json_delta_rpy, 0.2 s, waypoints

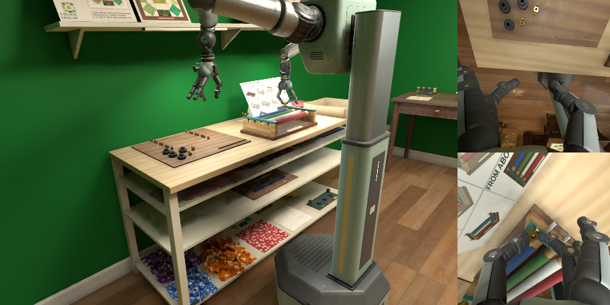R 625 -426 129, -1 0 -100, -70 -71 1, 12, tips 0 -16 145, 23 78 145, 0 14 147, -23 78 145. L 425 369 299, 0 0 -100, 0 -100 0, 50, tips 0 35 145, 23 -98 133, 0 -33 147, -23 -99 133. Base. Camera -602 1180 503, 71 -62 -34, -67 -74 -5

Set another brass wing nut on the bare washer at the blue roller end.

{"right": {"position": {"x": -0.4, "y": -0.9, "z": -0.5}, "rotation": {"roll": 0.0, "pitch": 0.0, "yaw": -0.1}, "grip": 0.11, "thumb": {"thumb_x": 0.0, "thumb_y": -0.5, "thumb_z": -0.2}, "index": {"index_x": 0.0, "index_y": 0.5, "index_z": -0.8}, "middle": {"middle_x": 0.0, "middle_y": 0.5, "middle_z": -0.4}, "ring": {"ring_x": 0.0, "ring_y": 0.1, "ring_z": -0.4}}, "left": {"position": {"x": -0.1, "y": -0.2, "z": 0.1}, "thumb": {"thumb_x": 0.0, "thumb_y": -0.4, "thumb_z": 0.0}, "index": {"index_x": 0.0, "index_y": -3.7, "index_z": -3.4}, "middle": {"middle_x": 0.0, "middle_y": -0.3, "middle_z": 0.1}, "ring": {"ring_x": 0.0, "ring_y": -3.7, "ring_z": -3.4}}, "base": {"forward": 0.0, "left": 0.2, "turn_left": 0.0}}
